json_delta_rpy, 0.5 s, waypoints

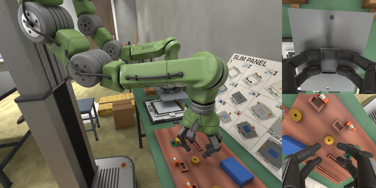R 479 -340 56, 6 8 -100, -78 62 0, 34, tips 18 -25 147, 18 25 146, -18 25 146, -18 -25 146. L 500 79 56, 1 0 -100, 100 8 1, 32, tips 19 25 130, 18 -23 130, -18 -23 130, -18 24 131. Base. Camera 303 -667 411, 3 91 -42, 99 -7 -8

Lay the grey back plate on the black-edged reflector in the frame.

{"right": {"position": {"x": -0.5, "y": -0.4, "z": 0.1}, "rotation": {"roll": 0.0, "pitch": 0.0, "yaw": 0.1}, "thumb": {"thumb_x": 0.0, "thumb_y": -0.1, "thumb_z": 0.0}, "index": {"index_x": 0.0, "index_y": -0.5, "index_z": -0.1}, "middle": {"middle_x": 0.0, "middle_y": -0.1, "middle_z": 0.0}, "ring": {"ring_x": 0.0, "ring_y": 0.2, "ring_z": -0.1}}, "left": {"position": {"x": -41.1, "y": -75.2, "z": -13.0}, "rotation": {"roll": -0.2, "pitch": 0.2, "yaw": 1.2}, "grip": 0.13, "thumb": {"thumb_x": 0.0, "thumb_y": -1.0, "thumb_z": -0.7}, "index": {"index_x": 0.0, "index_y": 3.8, "index_z": -1.4}, "middle": {"middle_x": 0.0, "middle_y": 4.1, "middle_z": -1.6}, "ring": {"ring_x": 0.0, "ring_y": -4.7, "ring_z": -1.9}}, "base": {"forward": -0.2, "left": -0.1, "turn_left": 0.0}}
